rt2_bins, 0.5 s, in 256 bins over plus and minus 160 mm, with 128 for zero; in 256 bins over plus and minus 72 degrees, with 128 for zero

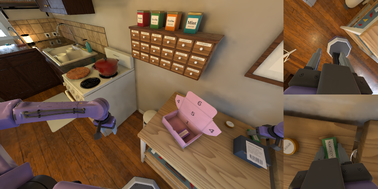R 511 -715 17, 32 -8 -94, -24 -97 0, 43. L 359 232 132, 0 0 -100, -1 -100 0, 60. Base. Camera 132 11 662, 72 10 -69, 13 -99 0

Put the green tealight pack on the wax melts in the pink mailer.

0 127 128 129 128 128 128 150 128 128 128 128 128 128 92 128 128 128
